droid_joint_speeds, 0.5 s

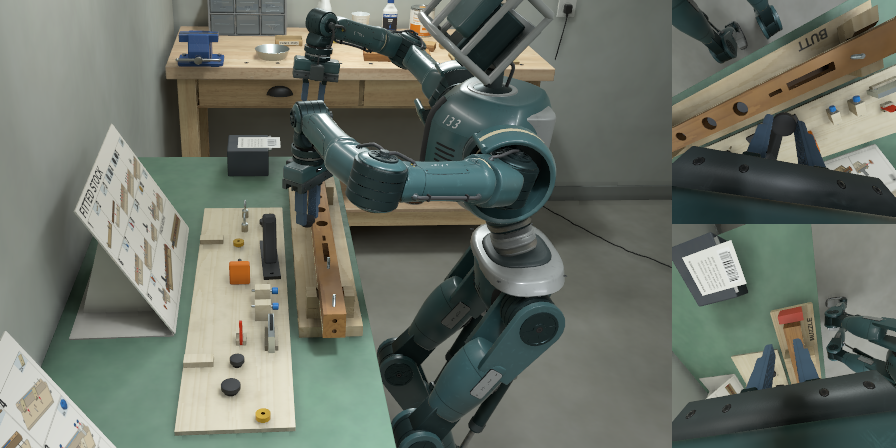R joints 115 81 -91 114 -76 103 -54, 372 -370 1082, 11 7 -99, -99 0 -11, 26. L joints 104 32 -94 109 -78 90 38, 406 92 1014, 1 0 -100, 62 79 1, 31. Torso joints 379. Base. Camera 489 1491 1733, -9 -88 -47, -100 8 3

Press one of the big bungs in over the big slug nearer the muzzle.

[0.00, 0.00, 0.00, 0.00, 0.00, 0.00, 0.00, 0.76, -0.09, -0.62, 0.09, -0.21, -0.04, -0.02, -0.62, 1.00, 0.000, 0.000, 0.000, 0.000]
